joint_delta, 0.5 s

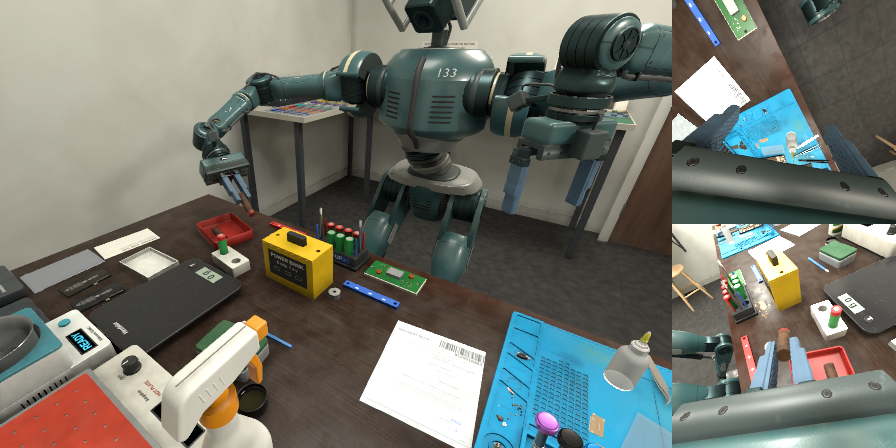R joints 79 74 -96 90 -33 55 -87, 477 -288 108, 21 81 -55, 97 -26 -1, 16. L joints 127 67 -115 111 -74 94 -89, 401 323 231, 0 -1 -100, -76 65 -1, 110. Torso joints 309. Base. Camera 950 316 436, -72 -49 -48, -57 82 0

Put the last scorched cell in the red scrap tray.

R443471486328632597321493 L501500500500501501500500 B500500500
